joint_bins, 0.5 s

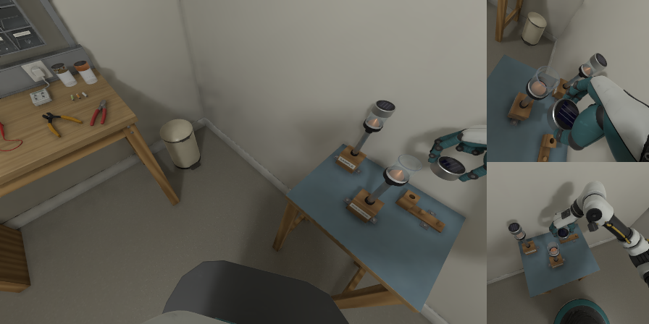R joints 31 60 107 82 -90 -19, 475 -393 1028, 0 0 -100, 75 66 0, 49, tips 15 15 124, 25 79 125, 6 80 125, -10 42 56, -22 42 51. Torso joints 318. Base. Camera 94 12 1411, 60 15 -79, 23 -97 -2

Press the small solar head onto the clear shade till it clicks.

155 88 155 103 85 165 93 128 128 128 128 128 128 128 128 128 128 128 128 128 128 128 128 128 128 128
